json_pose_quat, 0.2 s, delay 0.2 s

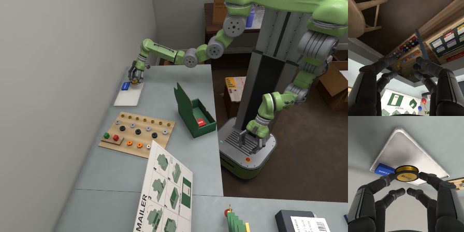R 497 -691 71, 64 -6 -77, 10 100 0, 48, tips 18 -30 146, 18 34 146, -18 9 141, -18 -9 141. L 431 173 42, 41 0 -91, 2 100 0, 40, tips 19 28 146, 18 -28 146, -18 -28 147, -18 28 147. Base. Camera 1004 336 852, -43 -53 -73, -71 69 -8
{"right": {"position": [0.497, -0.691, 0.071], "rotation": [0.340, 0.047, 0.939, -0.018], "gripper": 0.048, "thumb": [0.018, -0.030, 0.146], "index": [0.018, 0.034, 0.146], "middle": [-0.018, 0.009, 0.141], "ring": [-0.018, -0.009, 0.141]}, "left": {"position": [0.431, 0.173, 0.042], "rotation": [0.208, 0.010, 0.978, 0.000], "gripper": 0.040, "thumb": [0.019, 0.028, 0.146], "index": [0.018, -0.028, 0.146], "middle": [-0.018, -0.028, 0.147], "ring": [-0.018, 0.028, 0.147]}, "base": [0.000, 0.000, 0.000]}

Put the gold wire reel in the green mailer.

{"right": {"position": [0.474, -0.589, 0.103], "rotation": [0.317, 0.261, 0.907, -0.093], "gripper": 0.033, "thumb": [0.018, -0.013, 0.142], "index": [0.018, 0.010, 0.140], "middle": [-0.018, 0.008, 0.141]}, "left": {"position": [0.431, 0.175, 0.042], "rotation": [0.208, 0.010, 0.978, -0.001]}}
